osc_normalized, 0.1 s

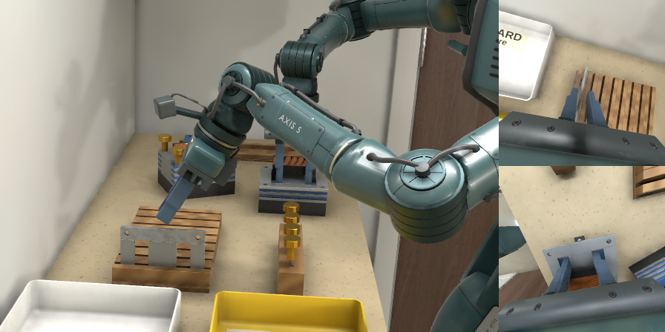R 355 -238 69, 0 0 -100, 98 -18 0, 40. L 589 33 116, 49 -9 -87, -16 -99 0, 17. Base. Camera 646 1118 553, -15 -94 -32, -99 14 5

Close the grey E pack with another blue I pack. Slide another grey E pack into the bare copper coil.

[-0.002, -0.001, -0.001, 0.003, 0.003, 0.000, 0.01, 0.000, 0.000, 0.000, 0.000, 0.000, 0.000, 0.69, 0.000, 0.000, 0.000]
